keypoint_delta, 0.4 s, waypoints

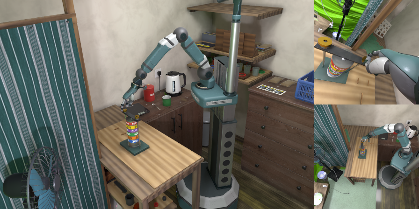R -219 834 1577, 9 100 3, -95 9 -31, 0, tips 33 78 95, 30 113 120, 5 40 64. Base. Camera 1116, -2 46 89, 100 5 0

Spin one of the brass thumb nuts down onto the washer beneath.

R502500511500501498500500498t500500500i499496502m500500501
